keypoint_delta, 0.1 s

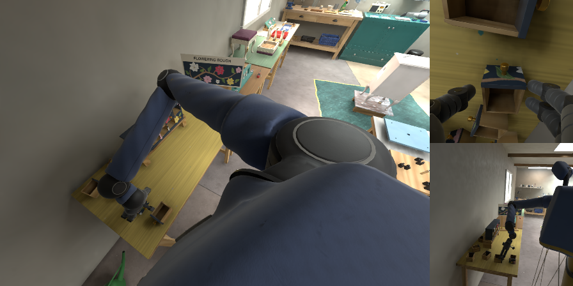R -400 800 196, -36 92 15, -41 -1 -91, 82, tips 0 -53 177, 15 52 178, -15 52 178. Base. Camera 864, 0 80 60, 100 0 0

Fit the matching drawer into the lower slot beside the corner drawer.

R500519500498500495501500503t500501500i500499500m500500499 B500500500
